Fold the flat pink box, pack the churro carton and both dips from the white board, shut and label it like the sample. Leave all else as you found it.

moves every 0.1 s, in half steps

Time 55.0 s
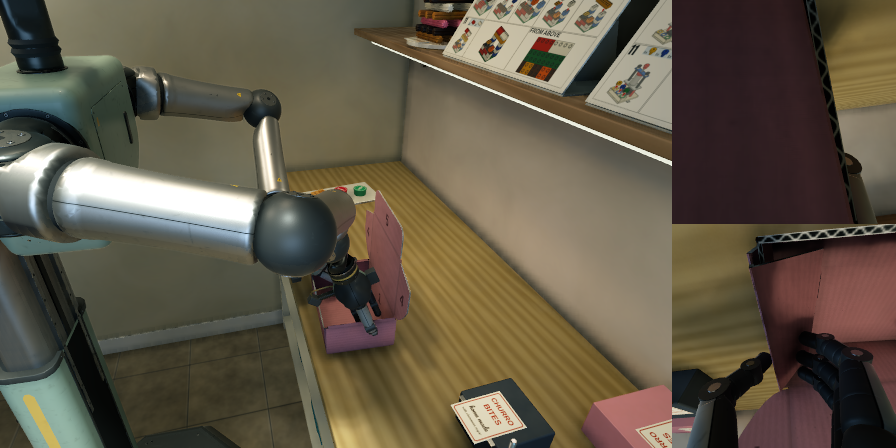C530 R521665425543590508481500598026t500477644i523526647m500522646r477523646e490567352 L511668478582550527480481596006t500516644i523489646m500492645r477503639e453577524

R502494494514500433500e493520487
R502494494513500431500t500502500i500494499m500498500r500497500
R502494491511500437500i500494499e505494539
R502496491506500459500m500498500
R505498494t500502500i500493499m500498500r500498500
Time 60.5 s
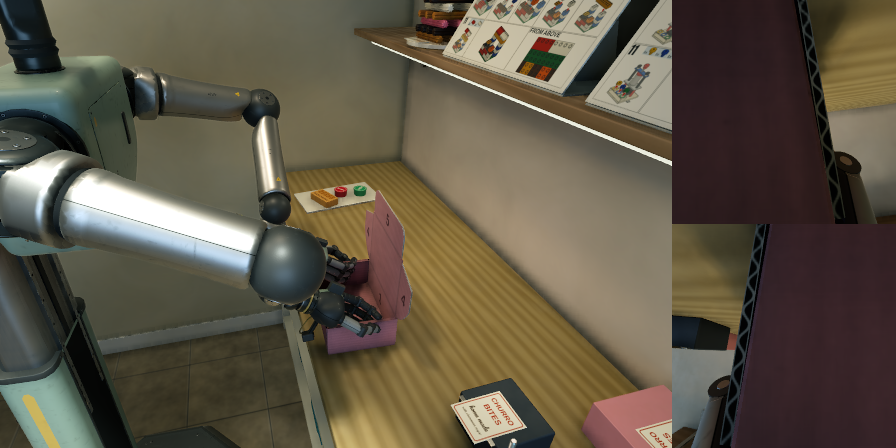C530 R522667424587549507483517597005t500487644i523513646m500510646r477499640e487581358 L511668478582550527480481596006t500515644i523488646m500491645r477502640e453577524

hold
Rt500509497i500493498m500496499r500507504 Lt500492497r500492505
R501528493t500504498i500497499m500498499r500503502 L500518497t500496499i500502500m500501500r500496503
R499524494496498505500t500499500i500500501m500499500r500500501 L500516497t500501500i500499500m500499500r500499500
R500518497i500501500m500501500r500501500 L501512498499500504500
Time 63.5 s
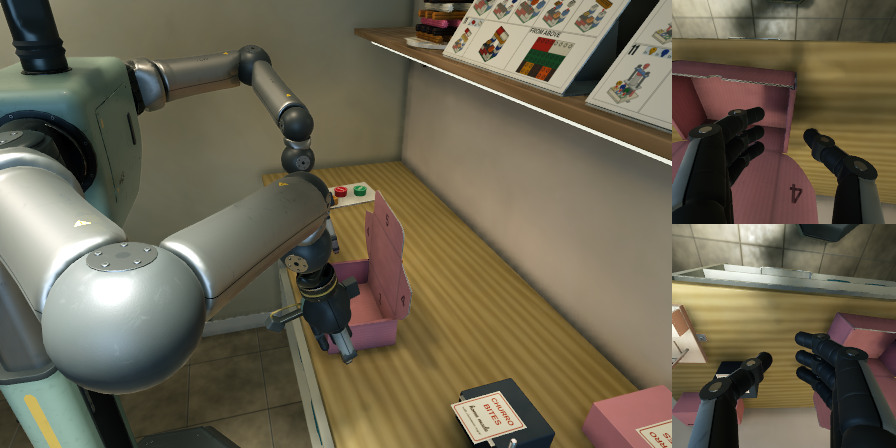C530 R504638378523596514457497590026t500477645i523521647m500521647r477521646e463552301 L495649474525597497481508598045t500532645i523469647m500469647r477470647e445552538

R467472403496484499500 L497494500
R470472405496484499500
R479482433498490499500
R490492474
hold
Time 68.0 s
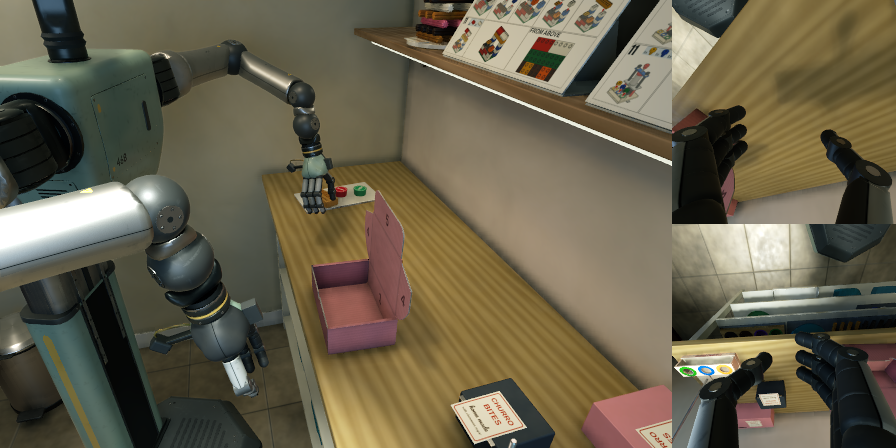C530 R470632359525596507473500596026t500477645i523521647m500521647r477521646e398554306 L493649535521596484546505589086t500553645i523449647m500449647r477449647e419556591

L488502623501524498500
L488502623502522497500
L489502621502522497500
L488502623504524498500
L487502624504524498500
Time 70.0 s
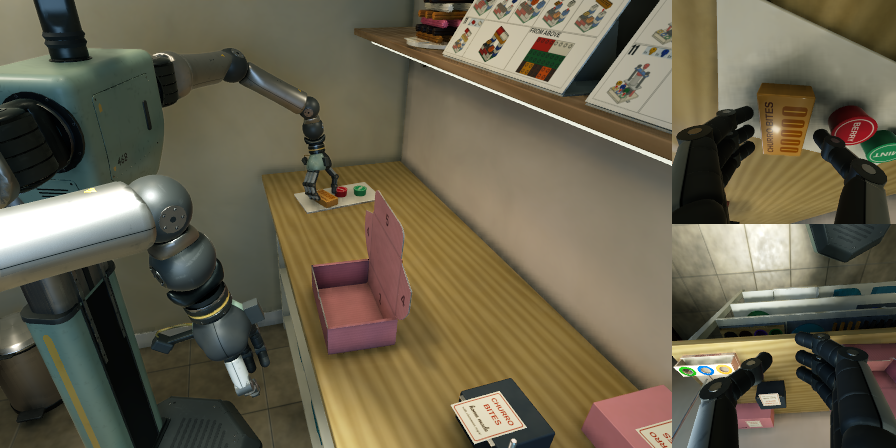C530 R471632360525597507473500596026t500477645i523521647m500521647r477521646e398554306 L491674600516596478580500560066t500543645i523459647m500459647r477459647e420562591

Lt500495500i500511500m500511500r500511500
Lt500493500i500505500m500505500r500505500
Lt500495500i500505500m500504500r500504500
Lt500499500i500501500m500501500r500501500
Lt500497499i500503499m500503499r500503499
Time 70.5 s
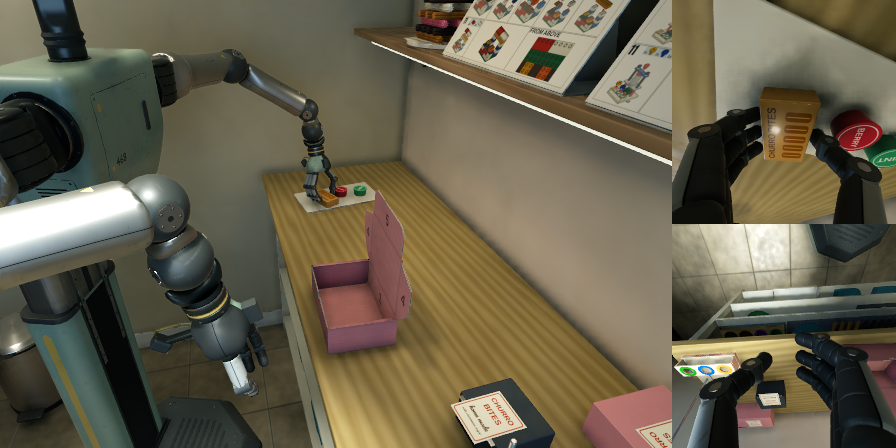C530 R470632360525596507473500596026t500477645i523521647m500521647r477521646e398554306 L491675600517596478580500560053t500538645i523468647m500468647r477468647e420562591

L498498499t500493499i500504499m500505499r500504499
Lt500491498i500504499m500505499r500505499
hold
Lt500491498i500505499m500505499
Lt500491499m500506499r500505499
L500498497
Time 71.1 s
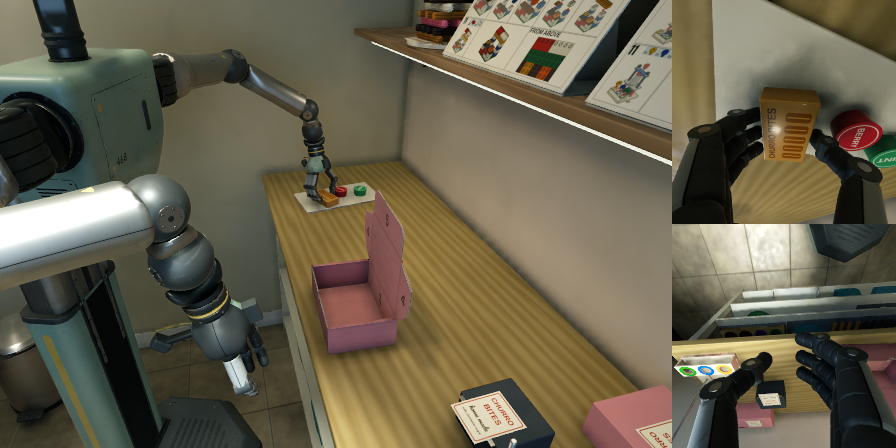C530 R470632360525596507473500596026t500477645i523521647m500521647r477521646e398554306 L491675600517596478580500560050t500537645i523469646m500469646r477469646e420562591

hold
hold
hold
L498480499
L497456498
L498420496
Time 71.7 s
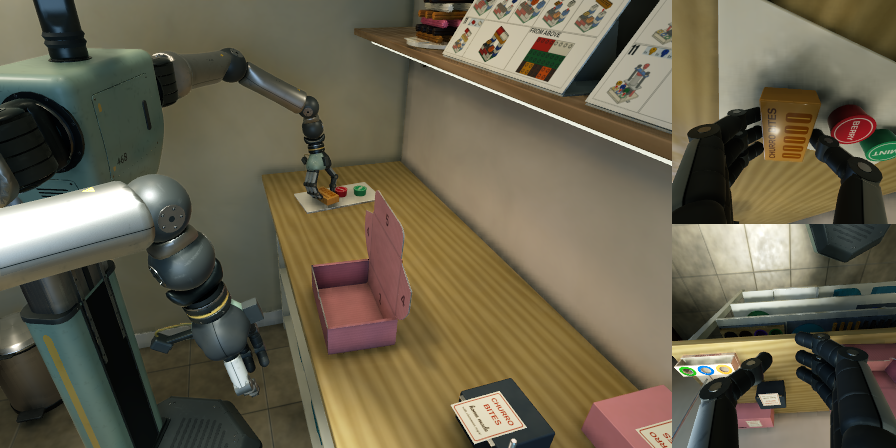C530 R470632360525597507473500596026t500477645i523521647m500521647r477521646e398554306 L491671600517596478580500560050t500537645i523469646m500469646r477469646e418561591

L498394486500498500500
L503404451500490500500
L508432412500484500500
L510464386500480500500
L512488377500476500500
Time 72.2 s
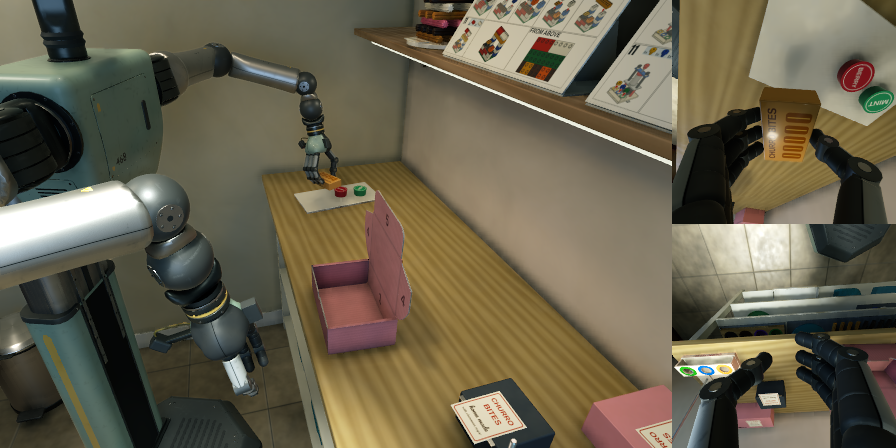C530 R470632360525596507473500596026t500477645i523521647m500521647r477521646e398554306 L493651584519596480573499568050t500537645i523469646m500469646r477469646e408558594

L513498373500474500500
L513498376499476502500
L512498377499476502500
L512498375500476500500
L511498372498476499500
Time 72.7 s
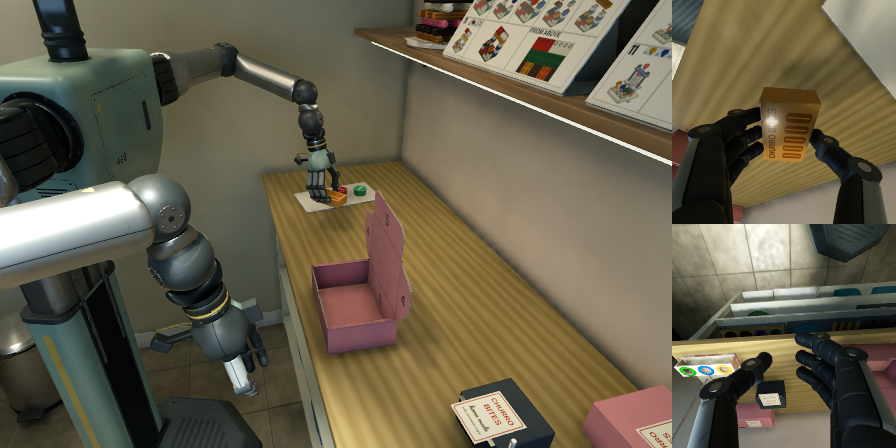C530 R470632360525597507473500596026t500477645i523521647m500521647r477521646e398554306 L496652550523596486555499583050t500537645i523469646m500469646r477469646e417557592

L512496375498474499500e582492470
L510498376500474500500e593492459
L513498376498476499500e601492449
L512500377498476499500e605496437
L513498376498476499500e607498424
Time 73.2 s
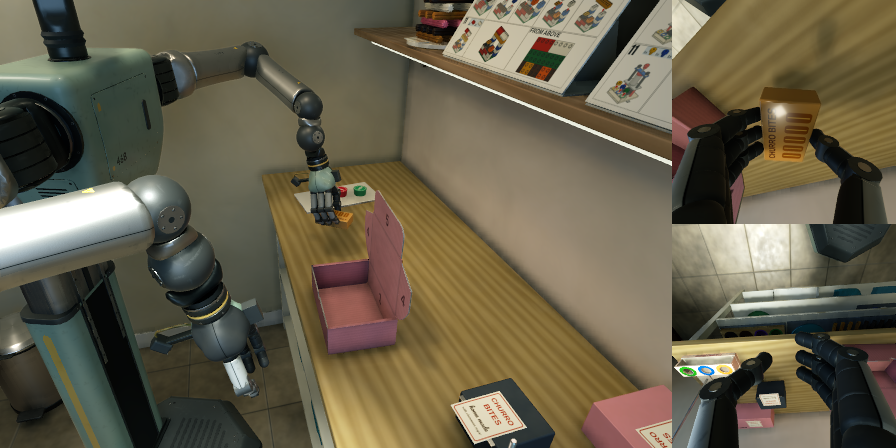C530 R470632359525597507473500596026t500477645i523521647m500521647r477521646e398554306 L500652516526596491535500594050t500537645i523469646m500469646r477469646e441555580

L513500376500476500500e608500407
L515500377500474500500e602502395
L514500374498474499500e594504386
L516500378498476499500
L515500377500476500500
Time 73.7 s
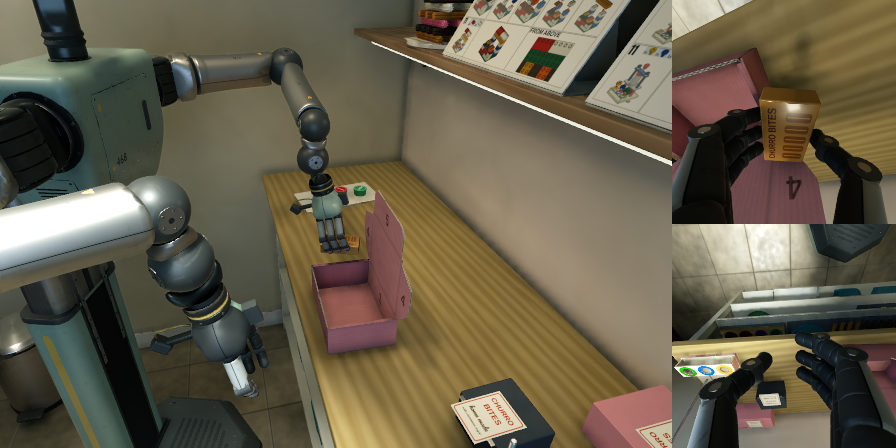C530 R470632359525597507473500596026t500477645i523521647m500521647r477521646e398554306 L505652482528596497512500599050t500537645i523469646m500469646r477469646e467556551

L513502379500474500500e557504362
L515502377500474500500e547490352
L516500378500476500500e533488351
L515500377498476499500e517484348
L512500387498478499500e503492366
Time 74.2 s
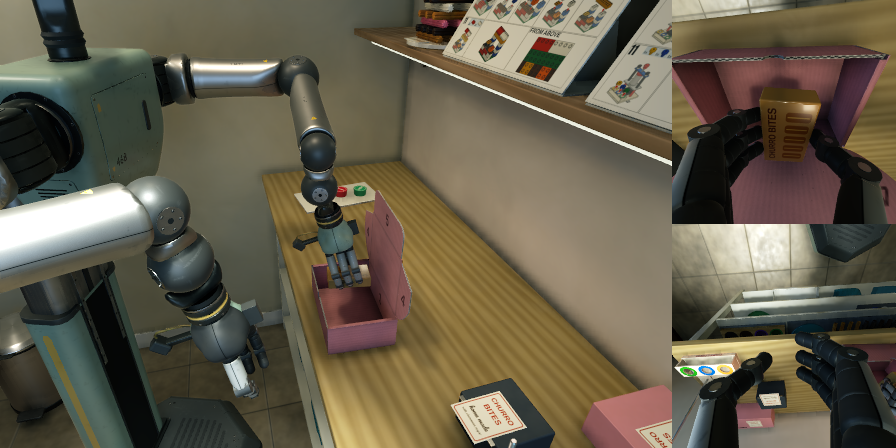C530 R470632359525596507473500596026t500477645i523521647m500521647r477521646e398554306 L509653451527596504491499600050t500537645i523469646m500469646r477469646e478554512

L507498429498486499500
L500498480
hold
hold
hold
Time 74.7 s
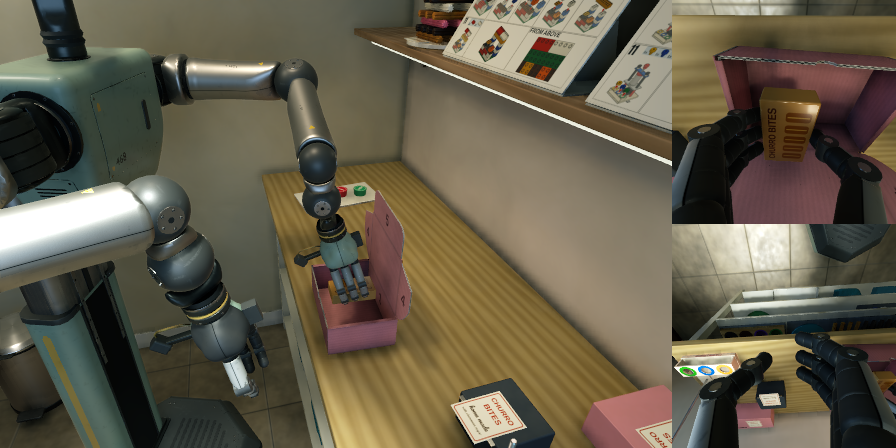C530 R470632359525596507473500596026t500477645i523521647m500521647r477521646e399554306 L510653439527596505482500598050t500537645i523469646m500469646r477469646e478554501

hold
hold
L498498503
hold
L499498504
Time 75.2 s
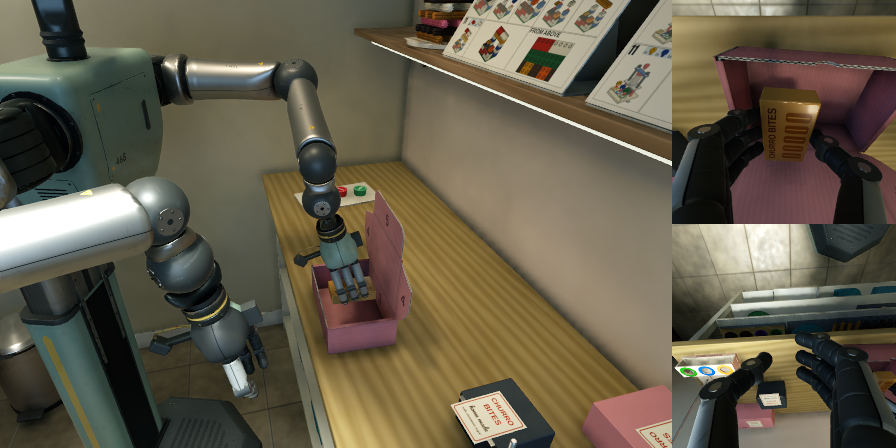C530 R470632359525596507473500596026t500477645i523521647m500521647r477521646e398554306 L510653439527596505482500598050t500537645i523469646m500469646r477469646e478554501

hold
hold
L507540501500498500500
L516582502500496500500
L512598504
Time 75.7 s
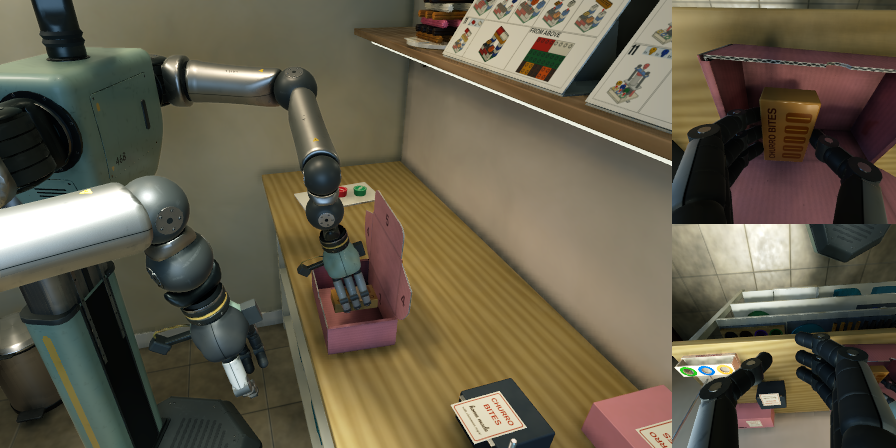C530 R470632359525596507473500596026t500477645i523521647m500521647r477521646e398554306 L512662439527596506481500598050t500537645i523469646m500469646r477469646e477560499

L504592505
L496566505e494540482
L496528502
L498508503
L498502503500500500500
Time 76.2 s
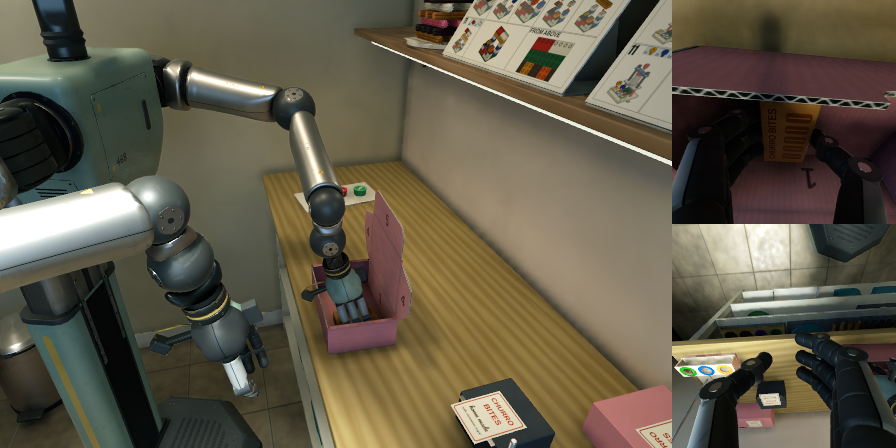C530 R470632359525596507473500596026t500477645i523521647m500521647r477521646e398554306 L513677439527596506480500598050t500537645i523469646m500469646r477470646e476569496

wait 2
Lt500495500i500502500m500503500r500502500
L496498502t500499500i500500501m500500501r500500501
Lt500501500i500499500m500499500r500499500
L498498503
L498496503t500501500i500499500m500499500r500499500
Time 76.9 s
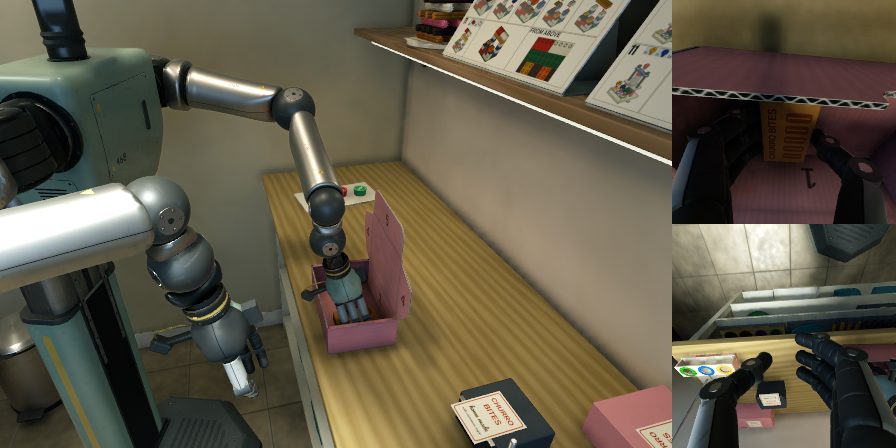C530 R470632359525596507473500596026t500477645i523521647m500521647r477521646e398554306 L513677439527596506480500598053t500539645i523468647m500468647r477468646e476569496

L499486502t500501500i500498500m500499500r500498500
L499442502t500505500i500495500m500495500r500495500
L498396506t500509500i500490500m500489500r500490500
L493384528t500511500i500488500m500487500r500487500e509426540
L488402554t500509500i500489500m500488500r500488500e504430559
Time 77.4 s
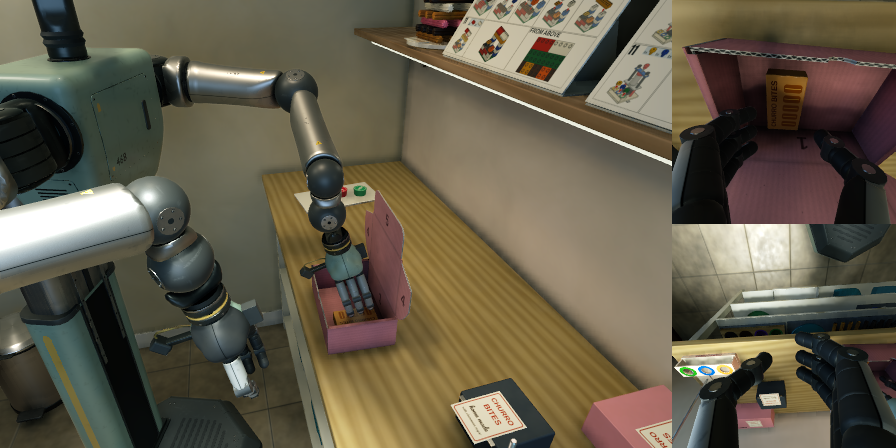C530 R470632359525596508473500596026t500477645i523521647m500521647r477521646e398554306 L513659441527596506480500598070t500546645i523459647m500459647r477459647e478558502

L485438587500500503500t500505500m500493500
L481474615499500504500t500501500
L479494628
L479498628500500503500
L480498624500500503500e468490609
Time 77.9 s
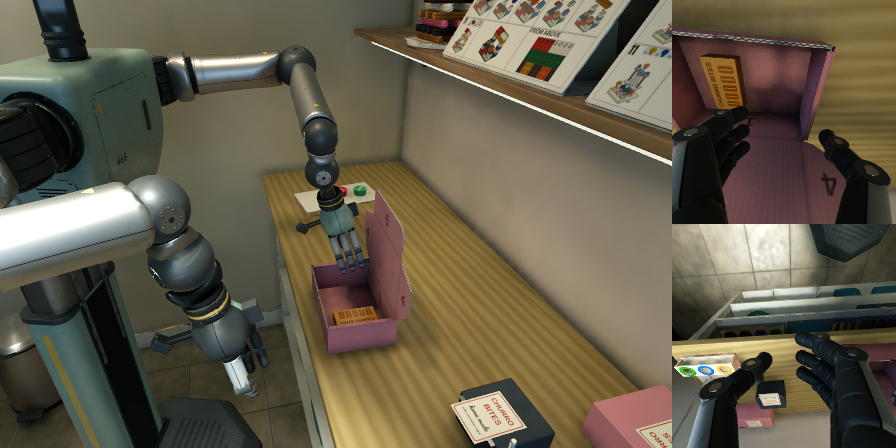C530 R470632359525596507473500596026t500477645i523521647m500521647r477521646e398554306 L508651470525597505481500598080t500550645i523452647m500452647r477452646e475551532

L478498625499500504500e459488608
L477498627
L478500625500498503500
L480500626500498503500
L484498627499500504500e429502591
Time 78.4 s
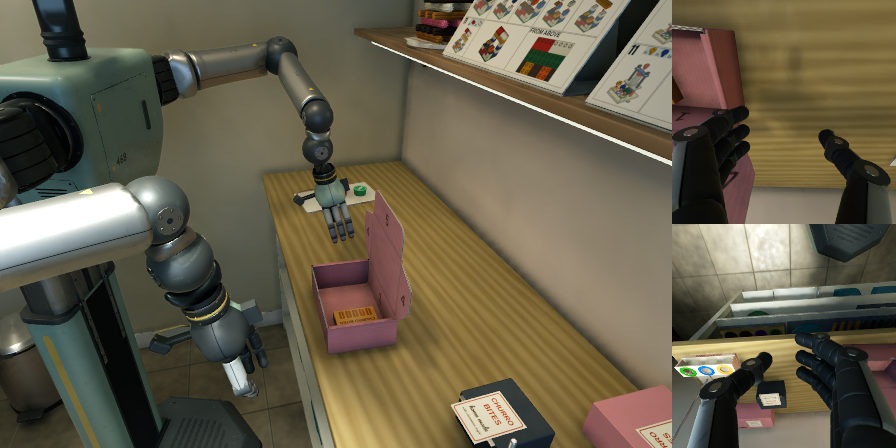C530 R470632359525596508473500596026t500477645i523521647m500521647r477521646e398554306 L503651504522597505480500598080t500550645i523452647m500452647r477452646e459550562

L493498623e429500579
L497498627500500503500e423500572
L498500626500500503500e428506560
L501498625500500503500e428508553
L503498624500500503500e437504542
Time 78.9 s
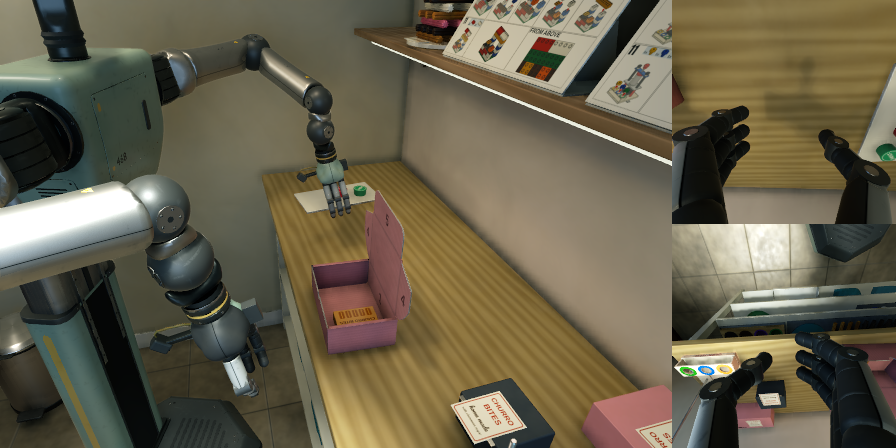C530 R470632359525596507473500596026t500477645i523521647m500521647r477521646e398554306 L503650538520598504481500598081t500550645i523452647m500452647r477452646e438551582

L502500628
L504496622500500503500
L503498624
L503498624500500503500
L501500625
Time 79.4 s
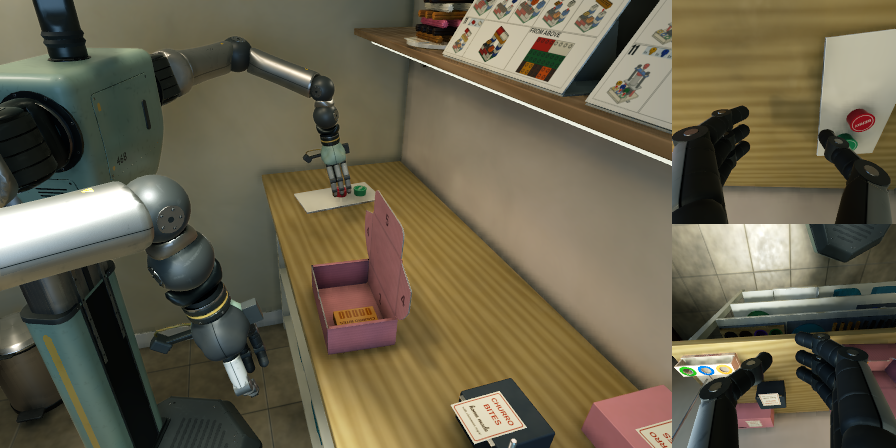C530 R470632359525596507473500596026t500477645i523521647m500521647r477521646e398554306 L504650573517599503481500598081t500550645i523452647m500452647r477452646e425553589

L501498625500500503500
L503498624500500503500e508498496
L503500624500498503500
L502508621
L500542591502500501500
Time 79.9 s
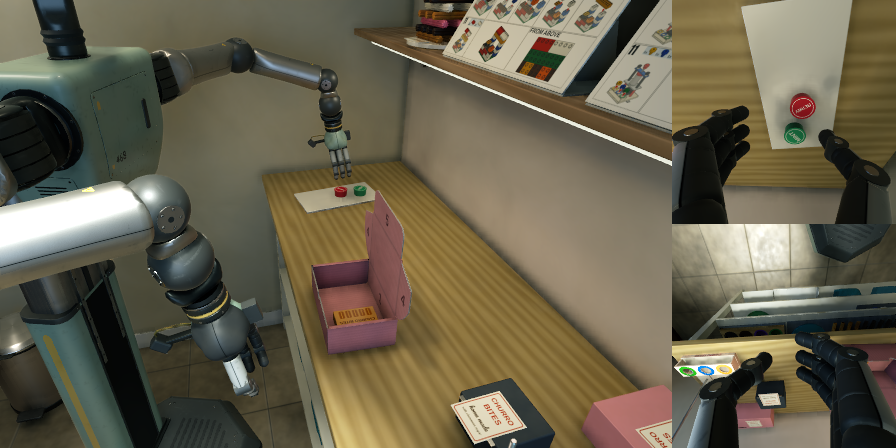C530 R470632360525597507473500596026t500477645i523521647m500521647r477521646e398553306 L505651607514599503480500598081t500550645i523452647m500452647r477452646e427554588

L499568560502500501500
L498552529
hold
hold
hold
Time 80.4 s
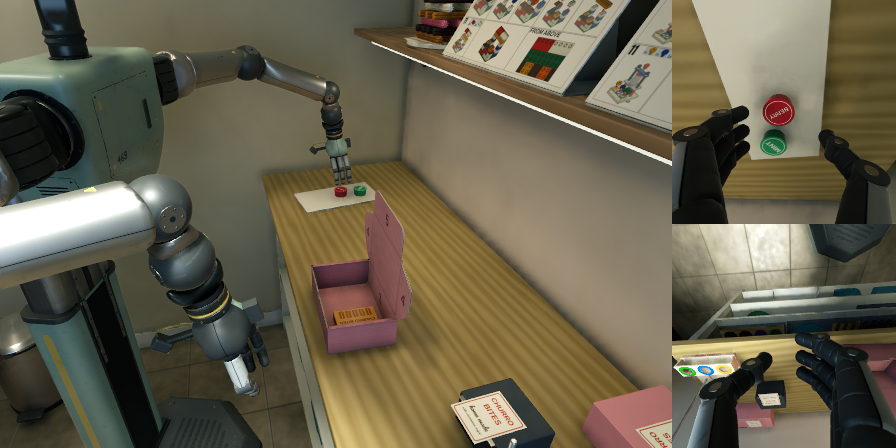C530 R470632360525597507473500596026t500477645i523521647m500521647r477521646e398553306 L506662615514599503480500598081t500550645i523452647m500452647r477452646e432558585

hold
hold
hold
L500498497
hold
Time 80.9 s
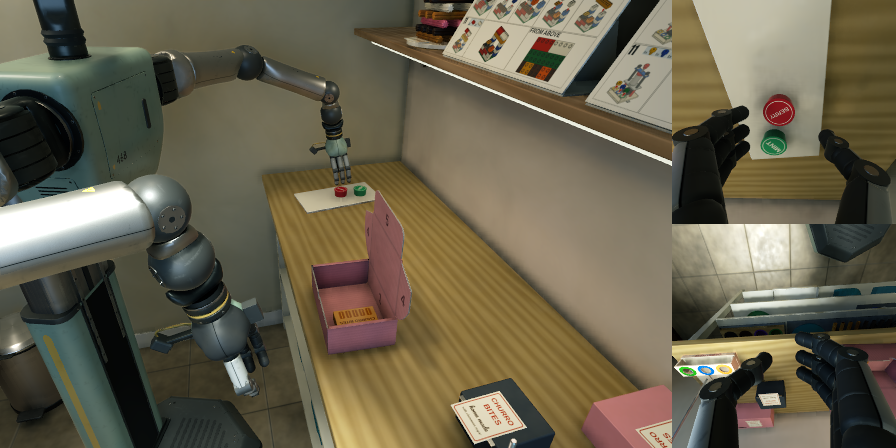C530 R470632360525597507473500596026t500477645i523521647m500521647r477521646e398553306 L506662615514599503480500598081t500550645i523452647m500452647r477452646e432558585

hold
hold
L505536491t500495500i500503500m500503500r500504500
L512572484t500492500i500507500m500506500r500507500
L509568489t500489500i500510500m500509500r500510500
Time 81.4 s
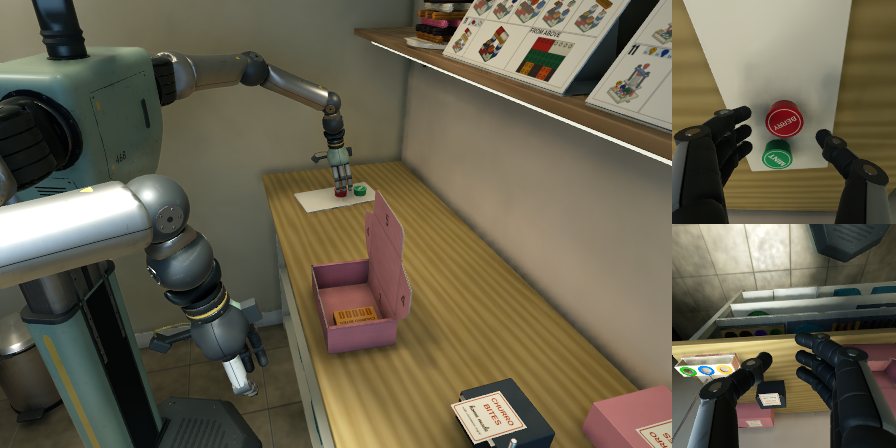C530 R470632359525596507473500596026t500477645i523521647m500521647r477521646e398553306 L507669613513599503480500598075t500547645i523455647m500454647r477455646e436562583

L504546495498498499500t500490500i500511500m500511500r500511500
L498520499i500512500m500512500r500512500
L496504499t500492500i500512500m500512500r500512500
Lt500490500i500512500m500512500r500512500
Lt500489500i500505500m500506500r500505500
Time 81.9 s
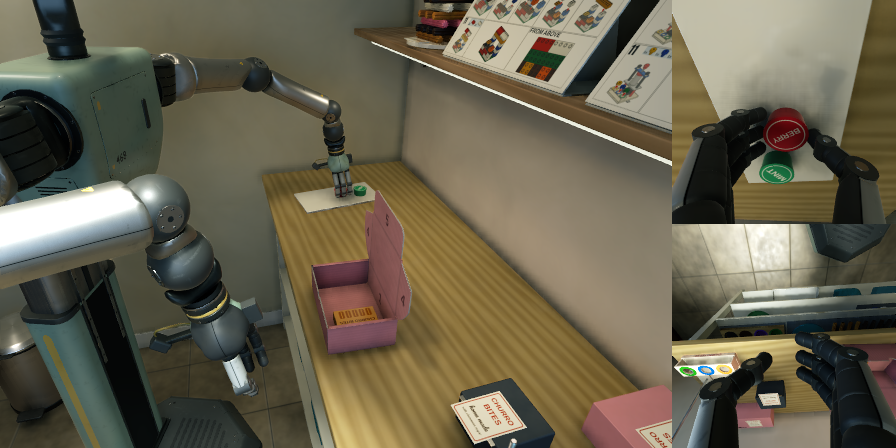C530 R470632360525596507473500596026t500477645i523521647m500521647r477521646e398553306 L508676613514599502479501598045t500534645i523474647m500471647r477473646e438566581

Lt500499500i500505500m500501500r500505500
Lt500498499i500500499m500504499r500499500
Lt500495498i500502499m500507498r500501499
Lt500491498i500503499m500507498r500502499
hold
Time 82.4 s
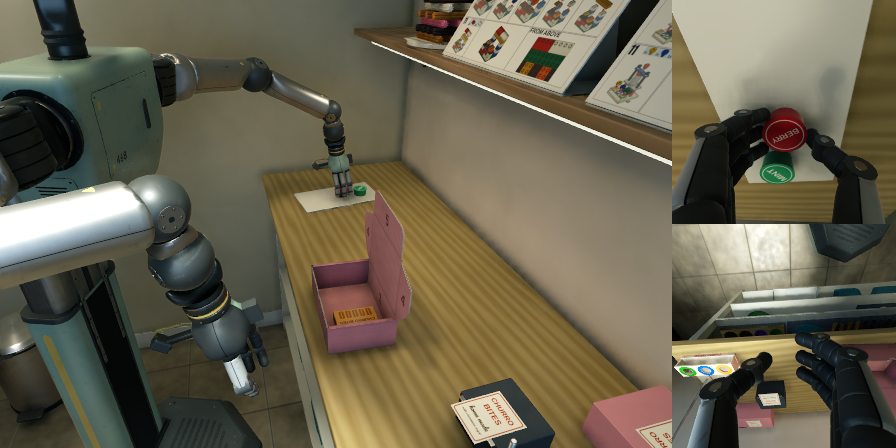C530 R470632360525596507473500596026t500477645i523521647m500521647r477521646e398553306 L508676613514599502479501598043t500532645i523476646m500471647r477475646e438566581

Lt500491498m500508498r500503499
Li500503499m500509498r500502500
L496496499
Li500504499
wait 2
L498480499
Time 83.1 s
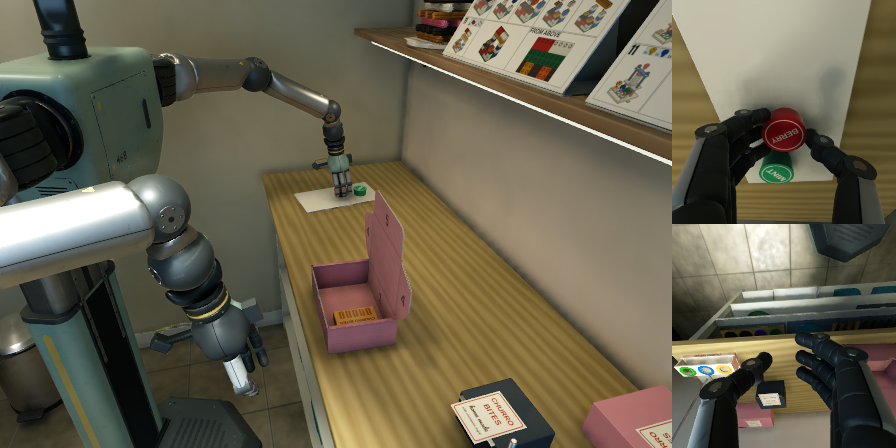C530 R470632360525596507473500596026t500477645i523521647m500521647r477521646e398553306 L507676613514599502479501598042t500531645i523476646m500471647r477478646e438566581

L497458498
L498418496
L495390486
L494398449
L492430410
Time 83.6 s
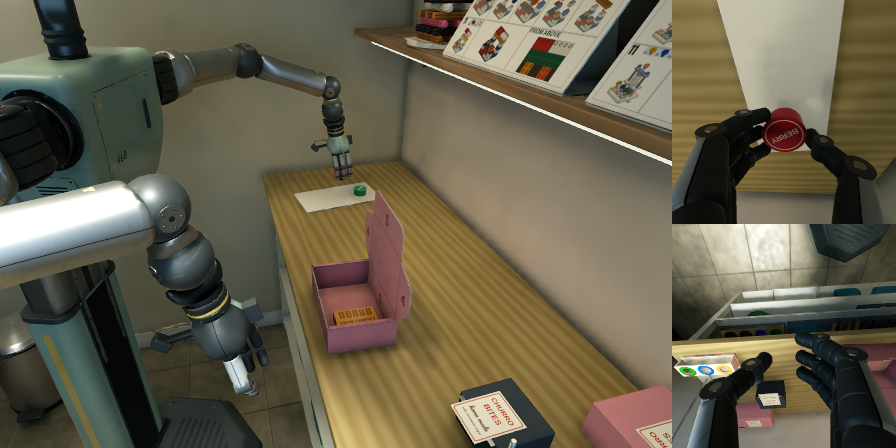C530 R470632360525596507473500596026t500477645i523521647m500521647r477521646e398553306 L507655608514599503479501598042t500531645i523476646m500471647r477478646e429556587

L493462385
Re503500502 L494486371e493490502
L492498367t500494499i500503500e504492498
L491498369500502500500t500495499i500502500m500508498r500499500e516494492
L491496369
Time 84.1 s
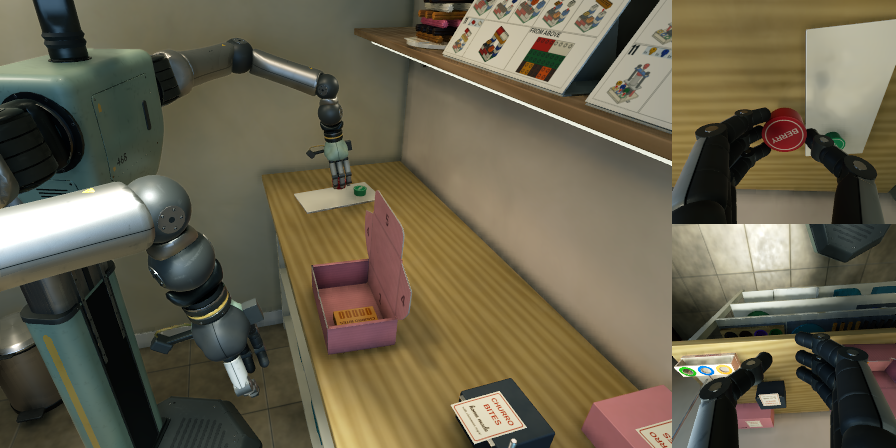C530 R470632359525597507473500596026t500477645i523521647m500521647r477521646e398554306 L505651575514599503480500598042t500531645i523476646m500471647r477478646e427554588

L491496371t500494499i500503499
L491498369m500508499
L491498371r500501500e556492467
L492498367t500492498m500509498e565490459
L491498371m500509498e567492453
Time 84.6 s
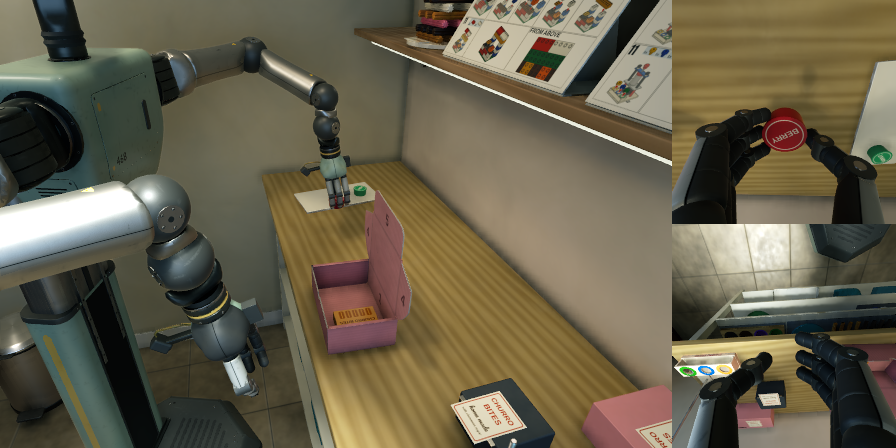C530 R470632359525596507473500596026t500477645i523521647m500521647r477521646e398554306 L503651539514599503480500598043t500531645i523476646m500471647r477478646e440552581

L493498373i500503499r500501500
L496500372
L504500371
L514500371e580498407
L524502372e578498393
